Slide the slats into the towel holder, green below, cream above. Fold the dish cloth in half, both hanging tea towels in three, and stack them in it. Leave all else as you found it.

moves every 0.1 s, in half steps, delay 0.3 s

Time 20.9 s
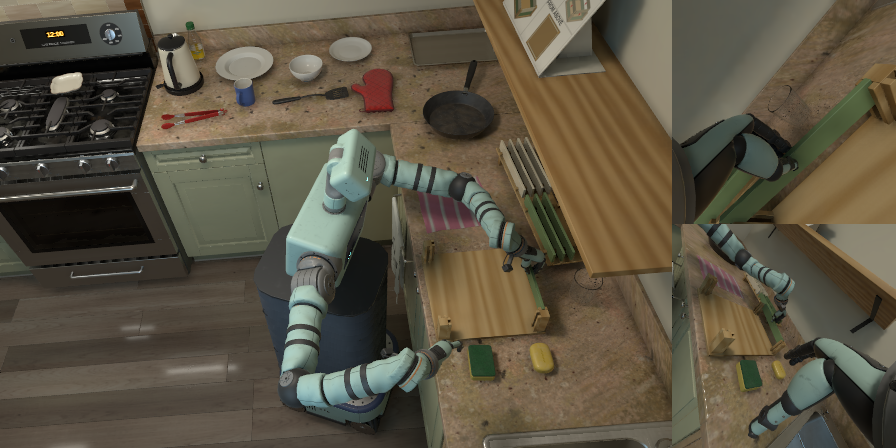C549 R541821412517598514576478562081t513490603i518589604m503590605e453817396 L619854499507600501400507495001t512468604i517455606m502454605e575832569

L498506503
L498506503
L499508502
L499508502
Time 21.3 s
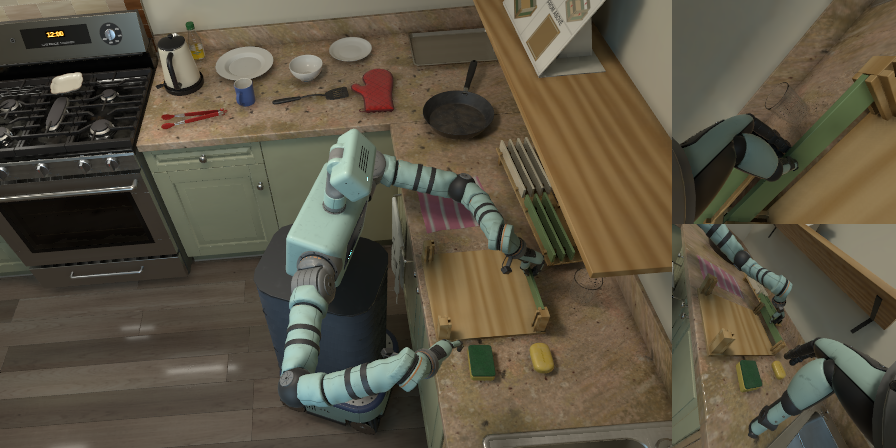C549 R541821413517598514576478562081t513490603i518589604m503590605e453817396 L619857499507600500400507495001t512468604i517455606m502454605e575833569

L499508504
L498508503
L498508503
L498508503
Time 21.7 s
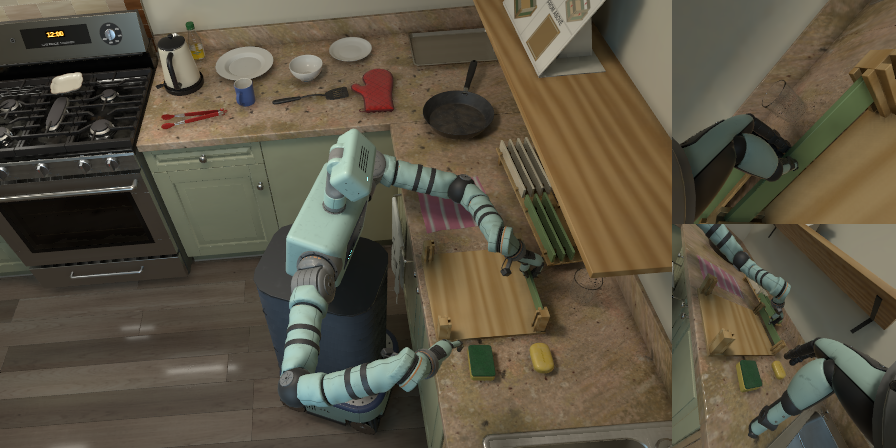C549 R541821412517598514576478562081t513490603i518589604m503590605e453817396 L619859499507600500400507495001t512468604i517455606m502454605e575835569

L498508503
L499506502
L499506502
L498508503
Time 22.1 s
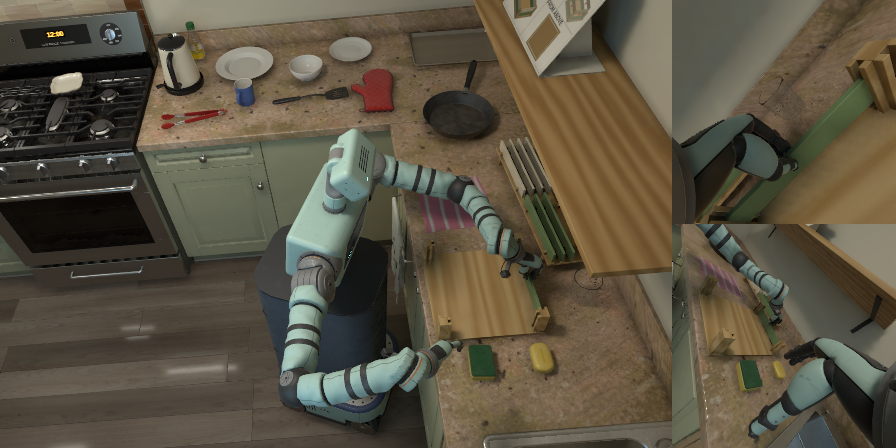C549 R541821412517598514576478562081t513490603i518589604m503590605e453817396 L619862499507600500400507495001t512468604i517455606m502454605e575836570

L498508503
L499508504
L499508504
L498506503
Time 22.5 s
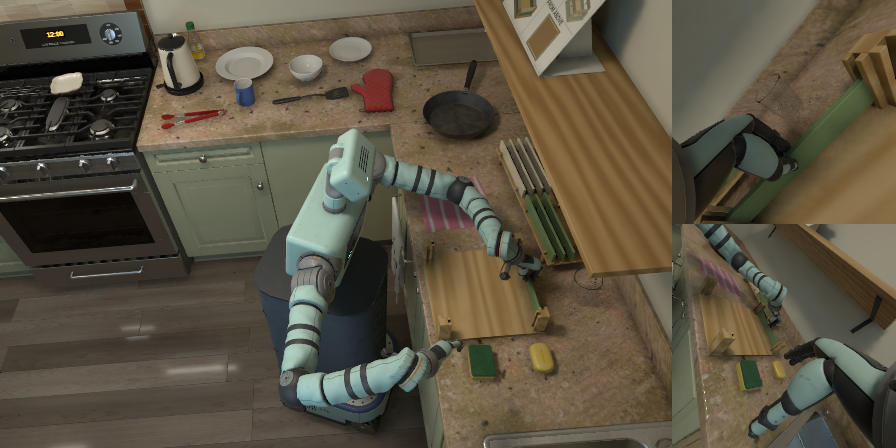C549 R541821412517598514576478562081t513490603i518589604m503590605e453817396 L619864499507600500400507495001t512468604i517455606m502454605e574837570

L499502502
L499500502
hold
hold
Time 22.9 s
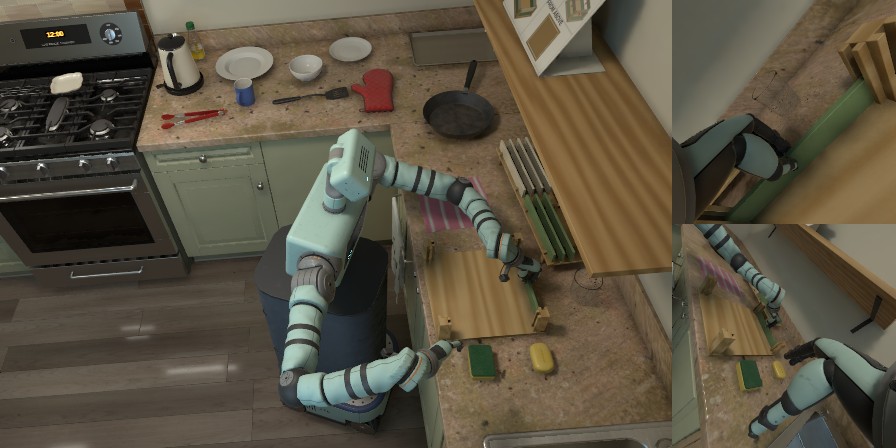C549 R541821412517598514576478562081t513490603i518589604m503590605e453817396 L619867499507600500400507495001t512468604i517455606m502454605e574839570

Lt503477490i499518491m502509496
Lt500498500i500502500m500501500
Lt500501500i500499500m500499500
Lt500501500i500499500m499499500
Lt500501499i500498499m500498499
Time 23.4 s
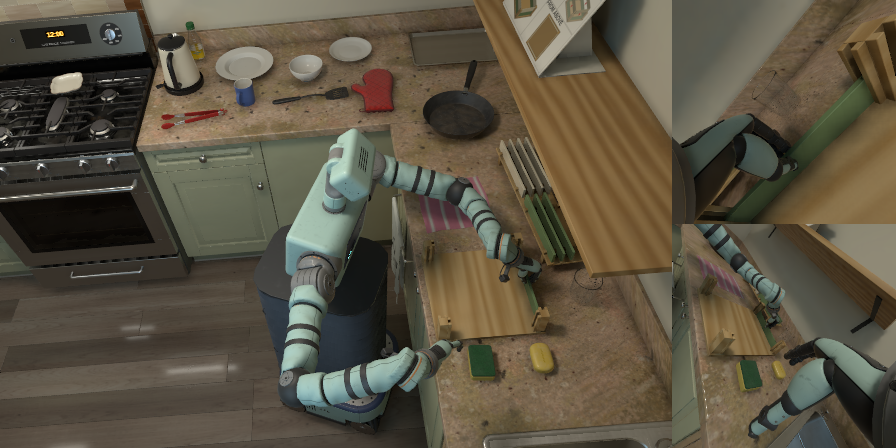C549 R541821412517598514576478562081t513490603i518589604m503590605e453817396 L619867499508600500400508495002t512468604i517454606m502454605e574839570

L498498503t500502499i500498499m500497499
Lt501505500i500492499m500493500
Li500494499m501495500
Lt501502500i500496500
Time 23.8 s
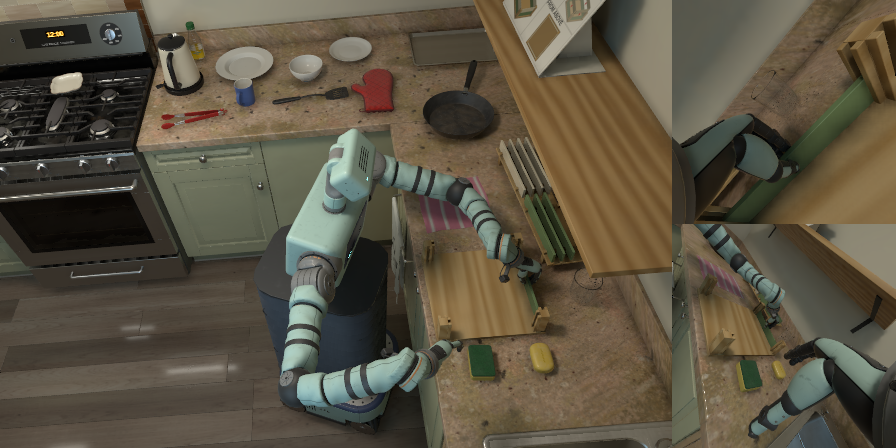C549 R541821412517598514576478562081t513490603i518589604m503590605e453817396 L619867499507600500400507495007t512471604i517452606m502452605e574839570

Lm501500500
hold
Li500501500
hold
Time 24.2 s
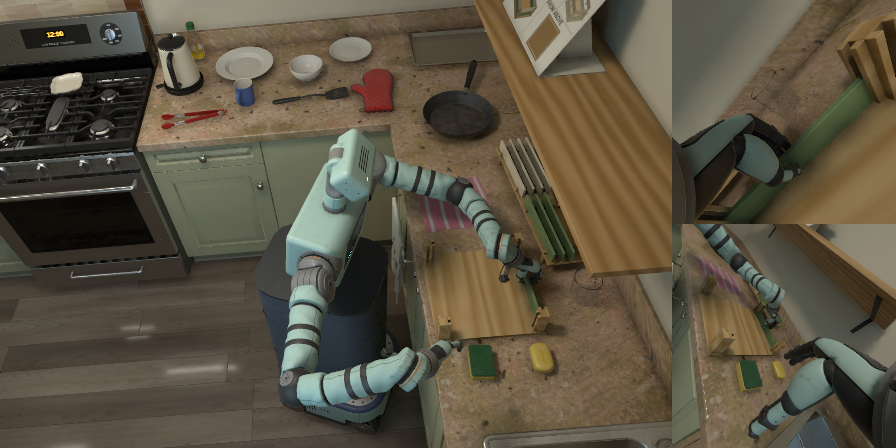C549 R541821412517598514576478562081t513490603i518589604m503590605e453817396 L619867499507600500400507495016t513475604i517446605m503446605e574839570

hold
L498486503
L498476503
L499466502
L499454502
L498444503
L501434506
